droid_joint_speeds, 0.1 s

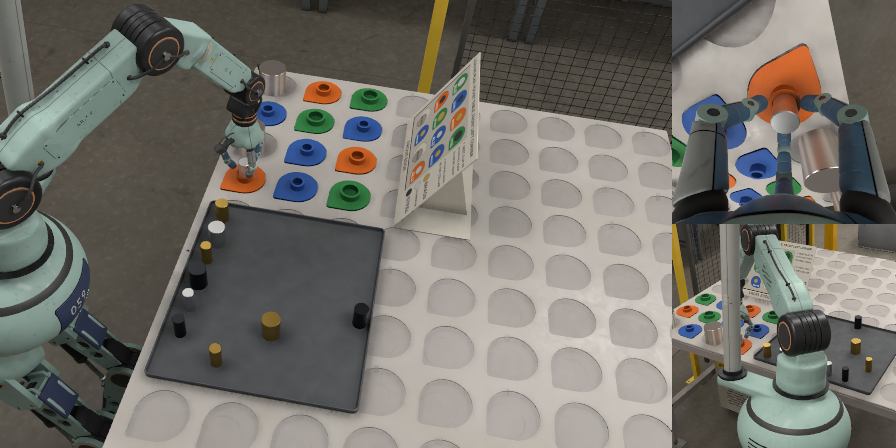R joints -56 54 82 -9 41 -61, 298 488 48, -1 -1 -100, -55 84 0, 43, tips 0 -29 146, 25 15 146, -26 15 146. Torso joints 278. Base. Camera 643 -792 1292, -5 67 -74, 99 16 7

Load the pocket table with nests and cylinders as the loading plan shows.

[0.00, -0.19, 0.12, 0.01, 0.07, -0.02, 0.70, 0.000, 0.000, 0.000, 0.000, 0.000, 0.000, 0.000, 0.000, 0.000, 0.000, 0.000, 0.000, 0.00]
